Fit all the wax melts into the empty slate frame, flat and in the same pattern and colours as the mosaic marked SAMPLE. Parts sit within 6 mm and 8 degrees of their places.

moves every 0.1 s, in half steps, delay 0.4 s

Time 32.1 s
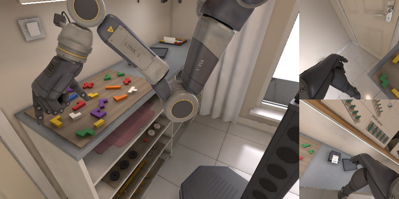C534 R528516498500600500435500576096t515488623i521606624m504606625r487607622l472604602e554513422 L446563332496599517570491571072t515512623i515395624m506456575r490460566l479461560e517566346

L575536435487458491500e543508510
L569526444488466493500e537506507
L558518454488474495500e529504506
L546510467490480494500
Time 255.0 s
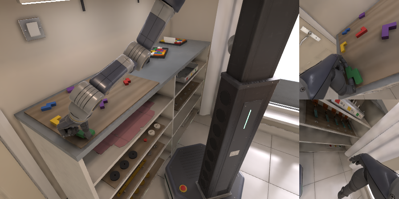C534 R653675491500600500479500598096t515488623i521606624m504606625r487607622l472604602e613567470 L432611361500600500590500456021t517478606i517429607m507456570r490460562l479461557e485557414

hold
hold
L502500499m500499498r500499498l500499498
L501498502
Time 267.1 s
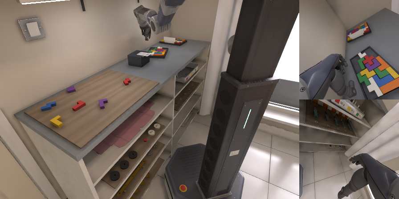C534 R653675491500600500479500598096t515488623i521606624m504606625r487607622l472604602e613568470 L497585584503600499477500403030t516485607i516422608m506456574r490460566l479461560e514540488

L499498498
L500500500
hold
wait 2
B499501500
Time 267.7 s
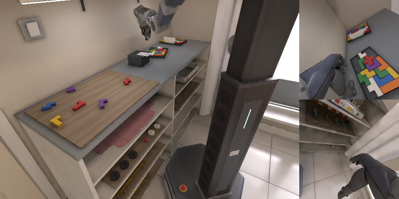C534 R653675491500600500479500598096t515488623i521606624m504606625r487607622l472604602e613568470 L497585584503600499477500403030t516485607i516422608m506456574r490460566l479461560e514540488

B495505500
B489511500
B483517500
B477523500
B472528501
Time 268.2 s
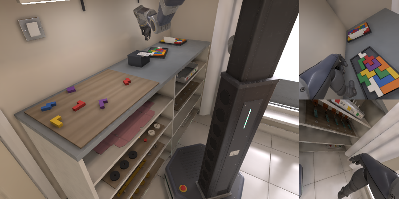C534 R653675491500600500479500598096t515488623i521606624m504606625r487607622l472604602e613568469 L497585584503600499477500403030t516485607i516422608m506456574r490460566l479461560e514540488

B468532501
L498498496 B465536500
B461540500
B457543501
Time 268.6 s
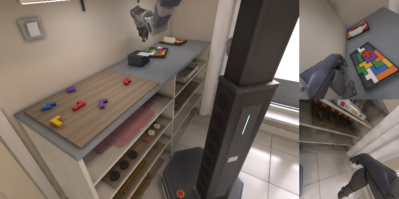C534 R646675480500600500479500598096t515488623i521606624m504606625r487607622l472604602e607568461 L490585574503600499477500403030t516485607i516422608m506456574r490460566l479461560e508540480

B455545501
B453547500
B452549500
B452549501
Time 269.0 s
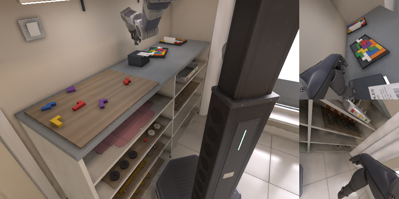C534 R633675461500600499478500598096t515488623i521606624m504606625r487607622l472604602e595568442 L477585554503600499477500403030t516485607i516422608m506456574r490460566l479461560e496540461

B452548501
B453547501
B455546500
B457544500
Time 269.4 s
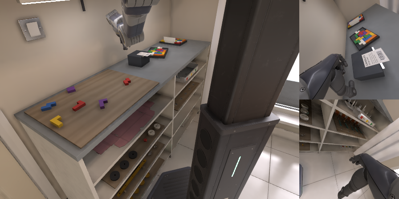C534 R617675435500600500478500598096t515488623i521606624m504606625r487607622l472604602e579568417 L460585529503600499477500403030t516485607i516422608m506456574r490460566l479461560e480540436

B459541501
B463537501
B468533500
B472528500
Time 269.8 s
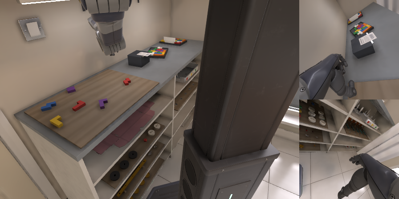C534 R600675411500600500478500598096t515488623i521606624m504606625r487607622l472604602e562568392 L443585504504600499477500403030t516485607i516422608m506456574r490460566l479461560e463540411

B477523500
B482518500
B487513500
B493507500
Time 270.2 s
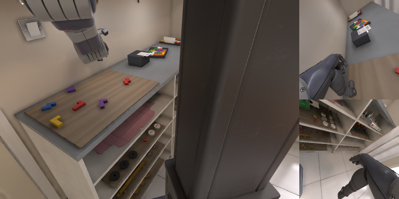C534 R588675392500600500478500598096t515488623i521606624m504606625r487607622l472604602e549568372 L431585484504600499477500403030t516485607i516422608m506456574r490460566l479461560e450540391

hold
hold
L501502488502504504500i500499500
L496506469503510507500
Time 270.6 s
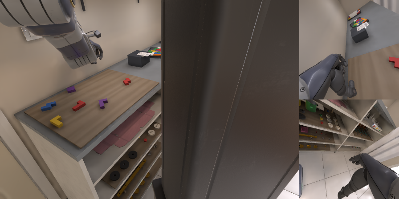C534 R582675383500600500478500598096t515488623i521606624m504606625r487607622l472604602e543568362 L425585476504600499477500403030t516485607i516422608m506456574r490460566l479461560e444540381

L491512449504518513500
L485516438505522515500
L484518445504520513500
L485516456503518512500
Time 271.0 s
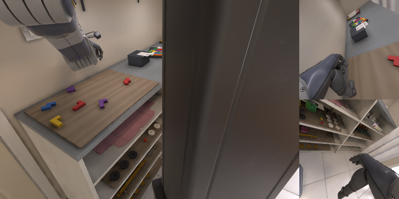C534 R583676384500600499478500598096t515488623i521606624m504606625r487607622l472604602e542568362 L425586474502600500475500403031t516485607i516422608m506456574r490460566l479461560e443541379

L485514460505518511500
L485516460505518511500
L481516465505516511500
L476514469507516510500
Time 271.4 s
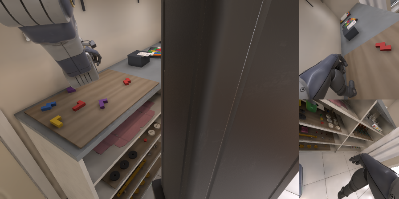C534 R583675383500600500478500598096t515488623i521606624m504606625r487607622l472604602e543568362 L422590463491600504461500408031t516485607i516421608m506456574r490460566l479461560e445551370

L476514469506518508500
L475514472504518509500
L473514477506516508500
L469514482506516508500
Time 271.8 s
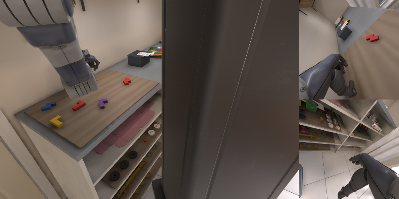C534 R583675383500600500478500598096t515488623i521606624m504606625r487607622l472604602e542568362 L418593456484598510450501413031t516485607i516421608m506456574r490460566l479461560e445557363

L468514484506516508500
L469514486508516507500
L468512489508516507500
L467508492508516507500
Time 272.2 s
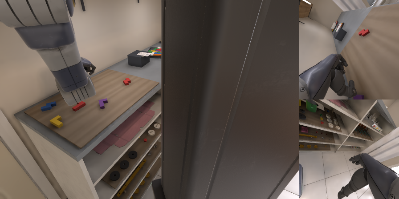C534 R582675383500600500478500598096t515488623i521606624m504606625r487607622l472604602e542568362 L412596451479596517439501421031t516485607i516421608m506456574r490460566l479461560e443559359

L466506494508518507500
L464508495508518507500
L460512495511518508500
L457518494511520508500
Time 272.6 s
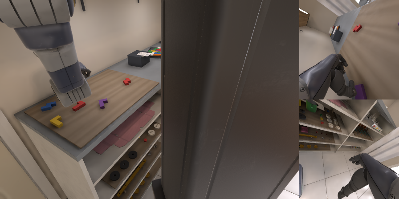C534 R582675383500600500478500598096t515488623i521606624m504606625r487607622l472604602e542568362 L404599448476594526428501430031t516485607i516421608m506456574r490460566l479461560e440559358

L465516497510516506500
L477512498507510505500
L490506498
hold
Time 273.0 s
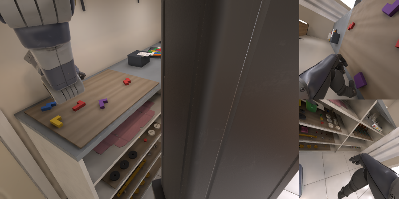C534 R582675383500600500478500598096t515488623i521606624m504606625r487607622l472604602e542568362 L395602448475590536419501442031t516485607i516421608m506456574r490460566l479461560e435557359

L504498498500500500500
hold
hold
L501498497
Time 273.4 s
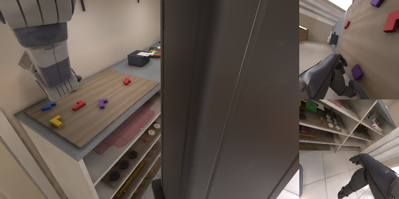C534 R582675383500600500478500598096t515488623i521606624m504606625r487607622l472604602e542568362 L391605448475588541415501447031t516485607i516421608m506456574r490460566l479461560e430554360

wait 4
L502510495
L503520492500502500500
L504524494
L503520496
L501512497
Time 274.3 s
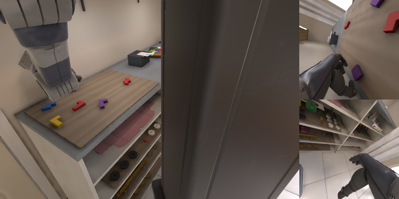C534 R582675383500600500478500598096t515488623i521606624m504606625r487607622l472604602e542568362 L391605448475588541415501447031t516485607i516421608m506456574r490460566l479461560e430555360

L501506497
hold
hold
L502498499
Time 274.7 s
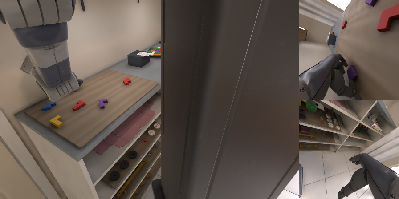C534 R582675383500600500478500598096t515488623i521606624m504606625r487607622l472604602e542568362 L391610447475588541415501448031t516485607i516421608m506456574r490460566l479461560e430555359

hold
Lt500497500i500504500
Lt500495500i500505500
hold
Lt501496500i501505500
Lt501497500i501505500
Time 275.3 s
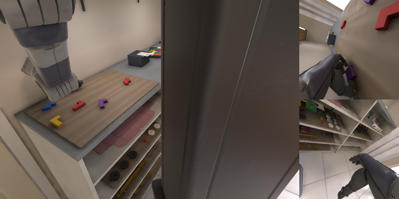C534 R582675383500600500478500598096t515488623i521606624m504606625r487607622l472604602e542568362 L391611447475588541415501448031t516485607i516421608m506456574r490460566l479461560e430555360

Lt501497499i501505500
Lt499500499i500502499
Lt499497499i500504498m501500497r500500498l500500498
Lt500494498i501507497r500500497
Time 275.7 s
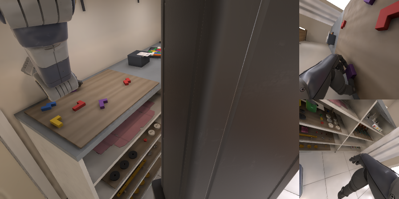C534 R582675383500600500478500598096t515488623i521606624m504606625r487607622l472604602e542568362 L391611447475588541415501448023t516479607i517427608m506456574r490460566l479461560e430555360

Lt501493498m500500497l501500497
Lt501491498i501508498m500500497r500500497l501499497
L501486497m500500497r500500497
L501472497m500500497r500500497l500500498
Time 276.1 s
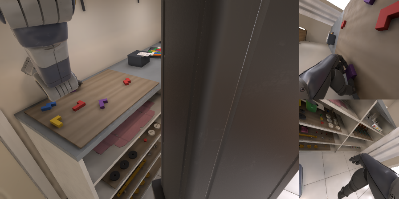C534 R582675383500600500478500598096t515488623i521606624m504606625r487607622l472604602e542568362 L391611447475588541415501448022t516479607i517429607m506456573r490460565l479461559e430555360

L502456499m500500497r500500497l500500498
L504442498
L502426499m500500497r500499497l500499498
L501420497
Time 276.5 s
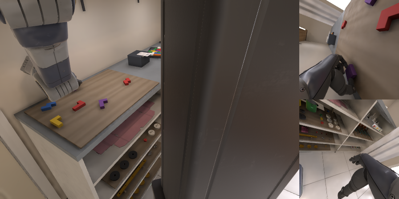C534 R582675383500600500478500598096t515488623i521606624m504606625r487607622l472604602e542568362 L391610447475588541415501448021t517479607i517429608m506456569r490460562l479460556e430555359

L501430497m500500497l500499498
L501450497
L500472500m500499498r500499499l500499499
hold
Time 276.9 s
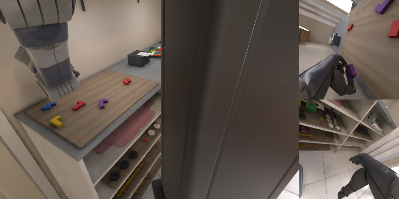C534 R582675383500600500478500598096t515488623i521606624m504606625r487607622l472604602e542568362 L391595447475588542415501448021t516479607i517429608m506456566r490460558l479460553e431555359

hold
Lr499499499
hold
B502498500
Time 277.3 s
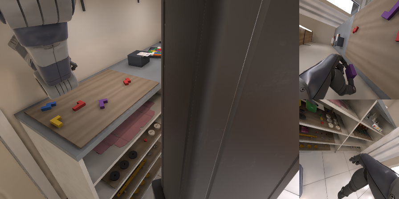C534 R582675383500600500478500598096t515488623i521606624m504606625r487607622l472604602e542568362 L391586447475588541415501448021t516479607i517429608m506456563r490459557l478459551e430554361

B506494500
B512488500
B517483500
B521478500
B525474500
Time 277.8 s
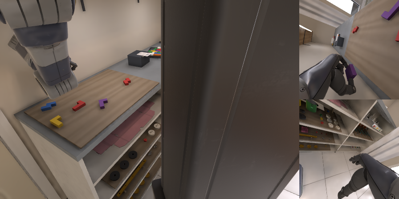C534 R583675383500600500478500598096t515488623i521606624m504606625r487607622l472604602e543568362 L391586447476588542415501448021t516479607i517429608m506455563r490458556l478459551e430554361

B530470500
B533466500
B536462500
B540460500
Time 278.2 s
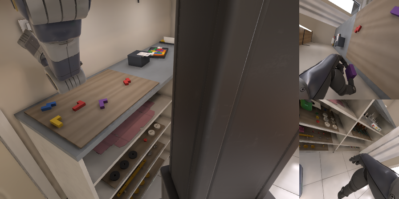C534 R588675392500600500478500598096t515488623i521606624m504606625r487607622l472604602e548568370 L397586456476588541415501448021t516479607i517429608m506455563r490458556l478459551e436554370

B543457500
B544454500
B546452500
B548452500
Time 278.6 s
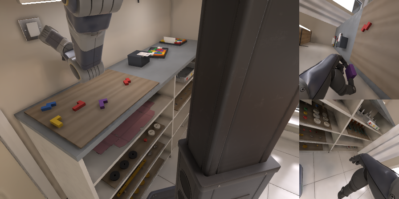C534 R599675409500600500478500598096t515488623i521606624m504606625r487607622l472604602e560568388 L408586473476588542415501448021t516479607i517429608m506455563r490458556l478459551e447554387

B549451500
B549450500
B549449500
L503498496 B548450499
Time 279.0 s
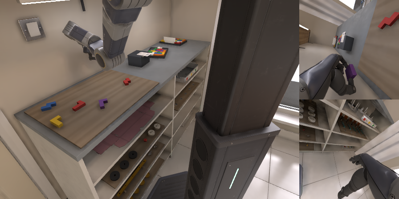C534 R613675430500600500478500598096t515488623i521606624m504606625r487607622l472604602e575568412 L421586494476588541415501448021t516479607i517429608m506455563r490458556l478459551e463554411

B547452499
B546453500
B544455500
B542458500
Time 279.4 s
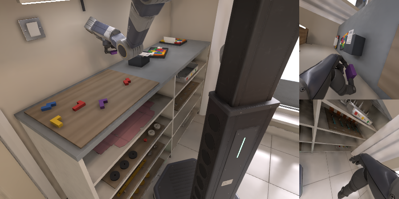C534 R632675460500600500478500598096t515488623i521606624m504606625r487607622l472604602e592568438 L441586523476588541415501448021t516479607i517429608m506455563r490458556l478459551e480554437

B539461500
B535463500
B532467500
B528471500
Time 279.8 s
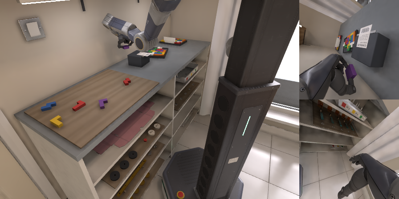C534 R649675484500600500478500598096t515488623i521606624m504606625r487607622l472604602e609568463 L457586548475588541415501448021t516479607i517429608m506455563r490458556l478459551e496554462

B524475500
B520480500
B516485500
B510489500
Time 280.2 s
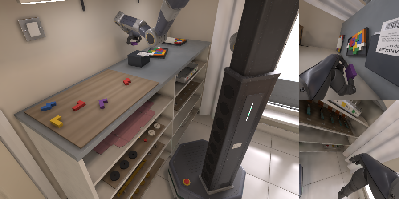C534 R661675504500600500478500598096t515488623i521606624m504606625r487607622l472604602e621568482 L470586568475588541415501448021t516479607i517429608m506455563r490458556l478459551e509554481

B505494500
hold
hold
hold
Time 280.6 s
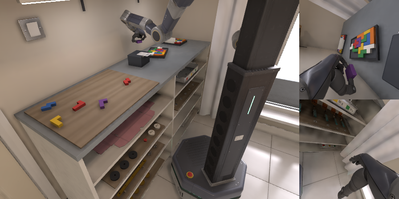C534 R669675515500600500478500598096t515488623i521606624m504606625r487607622l472604602e628568493 L478586579475588541415500448021t516479607i517429608m506455563r490458556l478459551e516554492

hold
hold
hold
hold
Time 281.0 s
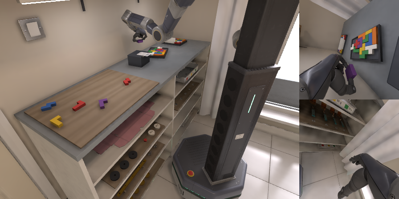C534 R670675516500600500478500598096t515488623i521606624m504606625r487607622l472604602e630568495 L478586580475588541415501448021t516479607i517429608m506455563r490458556l478459551e517554494

hold
hold
L505502502500496500500
L512506505500490500500
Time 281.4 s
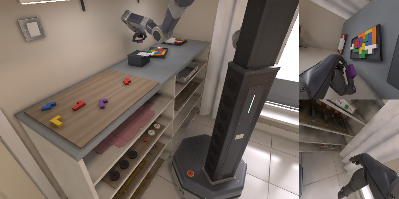C534 R670675516500600500478500598096t515488623i521606624m504606625r487607622l472604602e630568495 L478586580476588541415501448021t516479607i517429608m506455563r490458556l478459551e517554494

L519510511500482500500
L525514515500478500500
L530520516500472500500
L532524520502468499500
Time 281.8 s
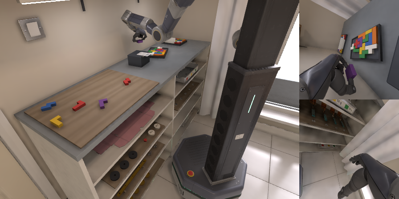C534 R669675516500600500478500598096t515488623i521606624m504606625r487607622l472604602e630568495 L479586580475588541415501447021t516479607i517429608m506455563r490458556l478459551e517554494

L533524522502466499500
L532524520500466500500
L534524519500466500500
L534526519502466499500
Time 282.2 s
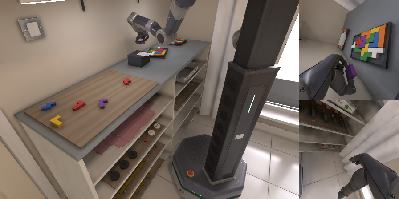C534 R670675516500600500478500598096t515488623i521606624m504606625r487607622l472604602e630568495 L483590584469588536425501433021t516479607i517429608m506455563r490458556l478459551e524558492

L532524520502466499500t501492498i501509497r500499500
L529522519500468500500
L526518516502472499500
L521514512502478499500
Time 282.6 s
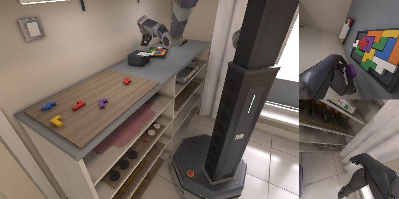C534 R670675516500600500478500598096t515488623i521606624m504606625r487607622l472604602e630568495 L490596588461588527446501416021t516479607i517429608m506455563r490458556l478459551e531562489

L515510508500484500500
L509506505501490502500
L504502500
L504500498500498500500
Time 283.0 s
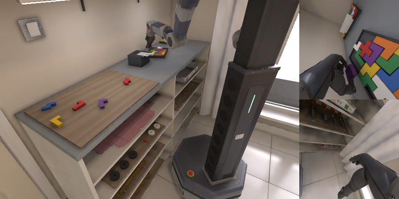C534 R670675516500600500478500598096t515488623i521606624m504606625r487607622l472604602e630568495 L496602593456588517467502406021t517479607i517429608m506455563r490457556l478459551e537562489

L501498497
hold
hold
hold
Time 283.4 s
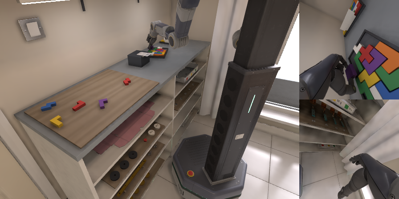C534 R670675516500600500478500598096t515488623i521606624m504606625r487607622l472604602e630568495 L498603594455588514475502403022t517479607i517429608m506455563r490457556l478459551e539562490

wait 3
L502504504498502501500
L503508507497502499500
hold
L500502500
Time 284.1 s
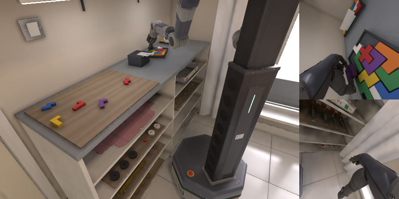C534 R670675516500600500478500598096t515488623i521606624m504606625r487607622l472604602e630568495 L498603594455588513476502403022t517479607i517429608m506455563r490457556l478459551e539562490

L499502498
L501504497
L501506497
L501506497
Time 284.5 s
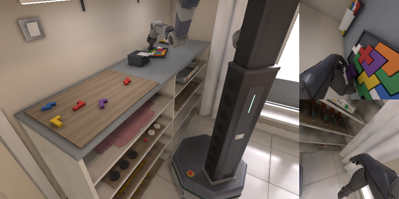C534 R670675516500600500478500598096t515488623i521606624m504606625r487607622l472604602e630568495 L499605595455589513475501403022t517479607i517429608m506455563r490457556l478459551e539561491

L505506496
L508504494
L509502491500498500500
L507502492
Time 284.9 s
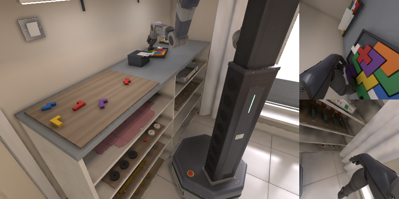C534 R670675516500600500478500598096t515488623i521606624m504606625r487607622l472604602e630568495 L499606595455589513475501403022t517479607i517429608m506455563r490457556l478459551e539561491

L505500496
hold
hold
hold
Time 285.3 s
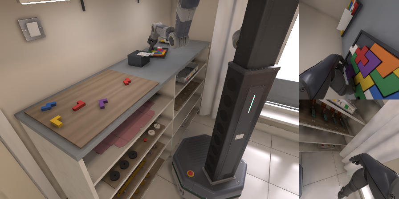C534 R670675516500600500478500598096t515488623i521606624m504606625r487607622l472604602e630568495 L500607594455589512476501403022t517479607i517429608m506455563r490457556l478459551e539562490

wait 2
Lt500496499i501505499
Lt499500500i500501500
Lt500502500i500499500
Lt500503500i500497500
Lt499504500i499496500
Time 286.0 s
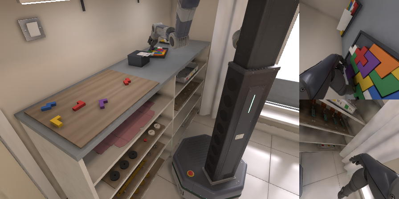C534 R670675516500600500478500598096t515488623i521606624m504606625r487607622l472604602e630568495 L501608594455589512476501403022t517479607i517429608m506455563r490457556l478459551e540562490

Lt499505501i499494500m500501503r500501502l500501501
Lt499503500i499496499m500501507r500502504l500501504
Lt499501500m500502507r500501503l500501503
Lm500500506r500501506l501501505
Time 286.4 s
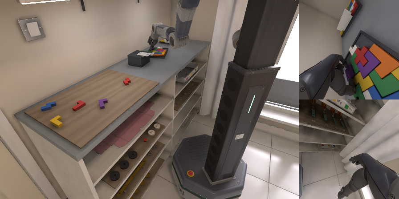C534 R670675516500600500478500598096t515488623i521606624m504606625r487607622l472604602e630568495 L501607594455589512476501403025t517481607i517427608m506455563r490457556l478459551e540562490

Lt500500499m500500505l501501504
Lr500501505l501501504
Lt501500500r500500502
Lm500500501r500500502
